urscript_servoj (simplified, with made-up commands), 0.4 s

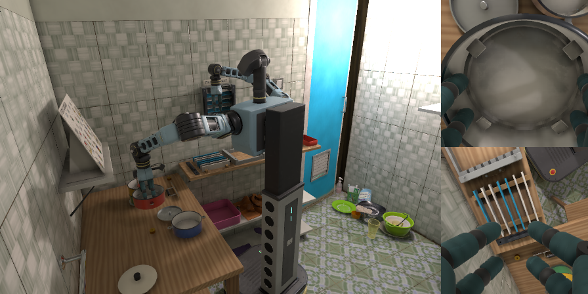R joints 118 19 -85 90 -63 103 112, 404 -20 450, -1 0 -100, -80 60 1, 22, tips 19 -19 131, 19 19 131, -19 19 131, -19 -19 131. L joints 57 125 -82 114 100 -64 -30, 226 565 191, 1 0 -100, -95 31 -1, 96, tips 20 64 132, 19 -49 133, -19 -48 133, -19 62 130. Torso joints 753. Base. Camera -806 987 817, 71 -60 -37, -66 -75 -5
right: servoj([2.0540, 0.3360, -1.4774, 1.5785, -1.0963, 1.8023, 1.9591])
right: rq_move(204)
right: set_thumb([0.019, -0.019, 0.131])
right: set_index([0.019, 0.019, 0.131])
right: set_middle([-0.019, 0.019, 0.131])
right: set_ring([-0.019, -0.019, 0.131])
left: servoj([0.9932, 2.1900, -1.4363, 1.9903, 1.7414, -1.1158, -0.5252])
left: rq_move(35)
left: set_thumb([0.020, 0.064, 0.132])
left: set_index([0.019, -0.049, 0.133])
left: set_middle([-0.019, -0.048, 0.133])
left: set_ring([-0.019, 0.062, 0.130])
set_torso([0.753])
set_base([0.000, 0.000, 0.0000])

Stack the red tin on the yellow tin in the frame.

right: servoj([2.0540, 0.3368, -1.4771, 1.5800, -1.0964, 1.8014, 1.9598])
right: set_thumb([0.019, -0.020, 0.131])
right: set_ring([-0.019, -0.020, 0.131])
left: servoj([1.0107, 2.0885, -1.1037, 2.1267, 1.7855, -1.3760, -0.2900])
left: rq_move(0)
left: set_thumb([0.021, 0.090, 0.117])
left: set_index([0.019, -0.070, 0.126])
left: set_middle([-0.019, -0.070, 0.126])
left: set_ring([-0.019, 0.070, 0.128])
set_base([0.000, 0.000, 0.0002])
